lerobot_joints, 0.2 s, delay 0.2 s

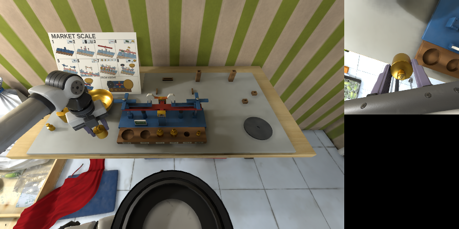R joints -104 100 88 122 80 87 -52, 542 277 109, 0 0 -100, 56 -83 0, 41. Torso joints 651. Base. Head 0 52. Camera 245 0 585, 61 0 -79, 0 -100 0
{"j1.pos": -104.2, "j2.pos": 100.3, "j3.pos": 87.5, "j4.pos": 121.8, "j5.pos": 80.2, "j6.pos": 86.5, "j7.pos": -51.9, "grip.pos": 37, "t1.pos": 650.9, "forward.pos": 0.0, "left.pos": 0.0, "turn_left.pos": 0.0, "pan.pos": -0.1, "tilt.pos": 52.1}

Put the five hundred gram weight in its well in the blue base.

{"j1.pos": -98.9, "j2.pos": 102.8, "j3.pos": 85.0, "j4.pos": 138.1, "j5.pos": 77.9, "j6.pos": 83.7, "j7.pos": -81.3, "grip.pos": 28, "t1.pos": 651.7, "forward.pos": 0.0, "left.pos": 0.0, "turn_left.pos": 0.0, "pan.pos": -0.2, "tilt.pos": 52.1}
